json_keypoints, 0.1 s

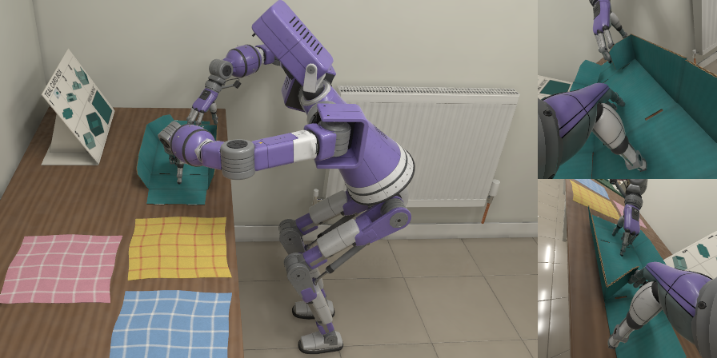R 469 -251 56, 0 1 -100, 67 75 0, 96, tips 15 -12 123, 21 106 124, 4 107 125, -13 107 122. L 555 -6 13, 1 -1 -100, 0 100 -1, 73, tips 15 14 121, 15 -105 124, 6 -43 74, -10 -40 66. Base. Camera 471 1662 1051, -11 -84 -54, -99 9 6
{"right": {"points": [469.4, -251.9, 176.2, 430.7, -294.6, 56.0, 508.0, -208.1, 56.4], "thumb": [14.9, -12.4, 122.9], "index": [20.9, 106.1, 123.7], "middle": [3.7, 106.7, 124.8], "ring": [-12.8, 106.6, 121.8]}, "left": {"points": [554.1, -5.3, 132.5, 555.5, 40.2, 12.2, 555.1, -52.9, 12.9], "thumb": [15.0, 14.2, 121.4], "index": [15.4, -104.5, 123.8], "middle": [6.3, -43.3, 74.0], "ring": [-9.9, -40.4, 65.7]}, "base": [0.0, 0.0, 0.000]}

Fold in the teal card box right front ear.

{"right": {"points": [474.3, -267.7, 185.2, 437.2, -307.8, 65.0, 511.3, -226.3, 65.4], "thumb": [14.9, -5.4, 124.9], "index": [21.0, 94.1, 125.7], "middle": [3.7, 97.7, 125.8], "ring": [-12.8, 99.6, 121.8]}, "left": {"points": [554.1, -4.8, 118.5, 554.6, 34.8, -1.3, 554.1, -43.5, -1.6], "thumb": [14.1, 7.3, 123.4], "index": [16.3, -91.2, 126.7], "middle": [6.4, -43.1, 73.8], "ring": [-10.0, -41.3, 64.9]}, "base": [0.0, -0.1, 0.000]}
